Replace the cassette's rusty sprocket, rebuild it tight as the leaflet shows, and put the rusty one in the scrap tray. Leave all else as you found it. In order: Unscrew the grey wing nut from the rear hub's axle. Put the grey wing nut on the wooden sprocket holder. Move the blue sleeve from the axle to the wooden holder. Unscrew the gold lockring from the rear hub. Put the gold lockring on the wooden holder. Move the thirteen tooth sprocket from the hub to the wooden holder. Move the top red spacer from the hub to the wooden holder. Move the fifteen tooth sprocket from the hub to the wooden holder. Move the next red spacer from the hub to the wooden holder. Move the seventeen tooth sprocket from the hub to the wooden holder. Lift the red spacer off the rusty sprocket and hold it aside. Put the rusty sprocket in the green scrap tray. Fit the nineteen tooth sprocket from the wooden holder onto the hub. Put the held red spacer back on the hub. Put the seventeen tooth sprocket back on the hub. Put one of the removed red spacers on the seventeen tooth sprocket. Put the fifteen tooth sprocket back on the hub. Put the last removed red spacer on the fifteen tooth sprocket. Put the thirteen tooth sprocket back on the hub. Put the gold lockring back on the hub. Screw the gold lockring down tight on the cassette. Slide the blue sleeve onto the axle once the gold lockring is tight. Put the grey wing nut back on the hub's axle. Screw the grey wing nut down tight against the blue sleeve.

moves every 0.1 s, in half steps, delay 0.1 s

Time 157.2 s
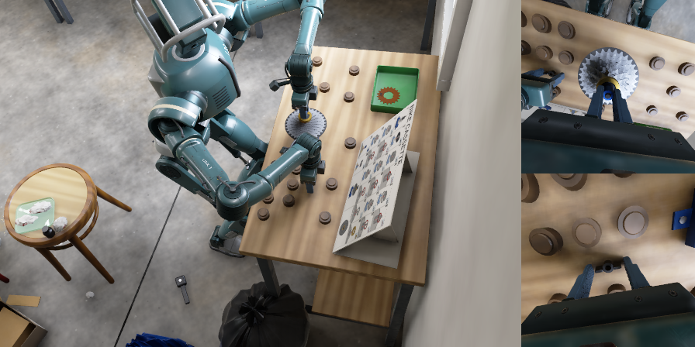C557 R492866469500600500522500598054e440795417 L489833515500600499525501597017e502774589

hold
hold
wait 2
R500500500500500500483 L500500500500500500515
hold
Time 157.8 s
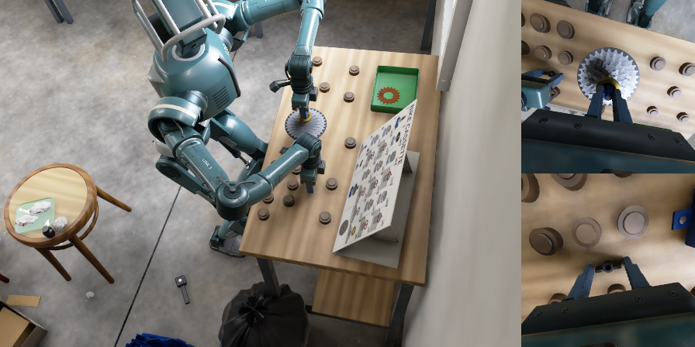C557 R493866469500600500522500598054e440795417 L489833515500600499525501597017e502774589

hold
hold
R500492500 L499492502
R500468503 L499466504
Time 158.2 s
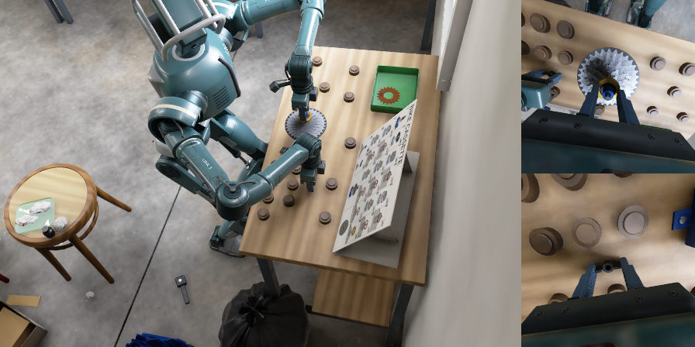C557 R493866469500600500522500598043e440795417 L489833515500600499525501597032e502774589

R500438510500500500490 L502442514
R499414524 L506430538
R498400542 L509434566500500500540e486470566
R497402562 L513452592500500500540e484482592
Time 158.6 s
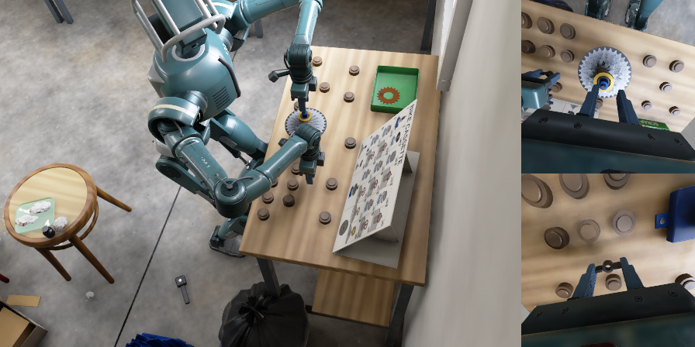C557 R492853471501600500522500598043e440790417 L490823519500600499525501597032e500770594

R496410576500502500500 L514474611502500501540e480502609
R496424586 L516494618502500501540e473518614
R497432594e548454561 L518508619500500500537e466528616
R494444600499502502500e551456568 L518518619e457536612
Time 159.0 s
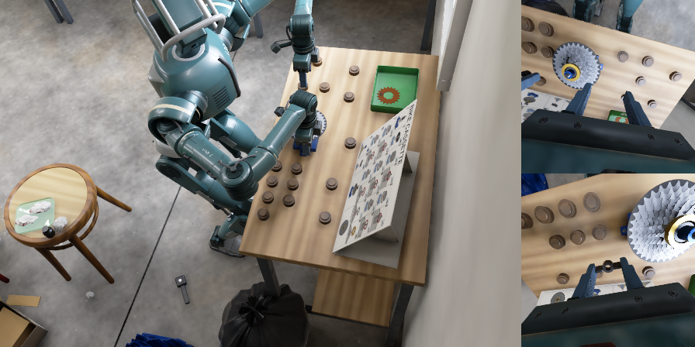C557 R492834487501600500523500597043e448780425 L493816541500600499525501597062e496770616

R496456599e547464570 L516524615e449538603
R497472584 L513526602
R496488566 L511524586503500500500
R498504544503502500500 L508518560
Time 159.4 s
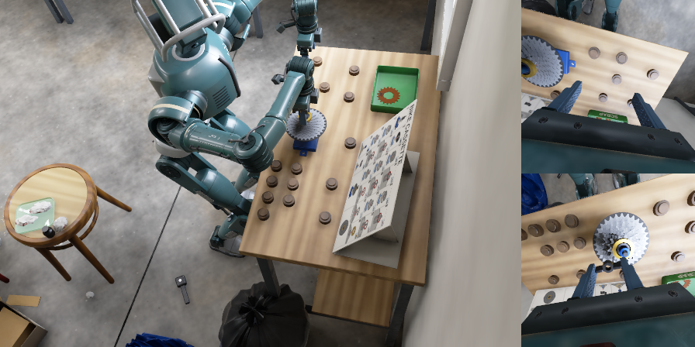C557 R491824508500600499524501597043e458772440 L497820566500600499525501597090e485778640

R499512527 L505512535
L503506515
R500502503
hold
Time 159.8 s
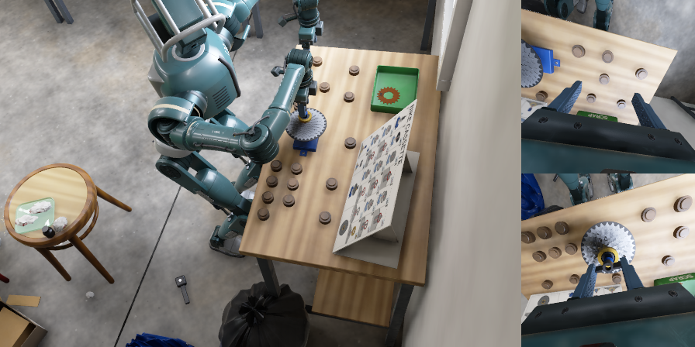C557 R490825514500600500525500597043e461773445 L498823575500600499525500597090e480782647

hold
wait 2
R500502500
R501506498
R501508498
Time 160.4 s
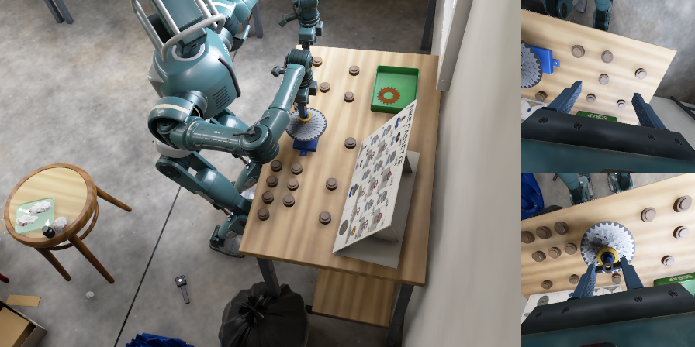C557 R490825515500600500524500597043e461773445 L498823575500600500525500597090e480782647

R500510500
R500510500
R500510500
hold
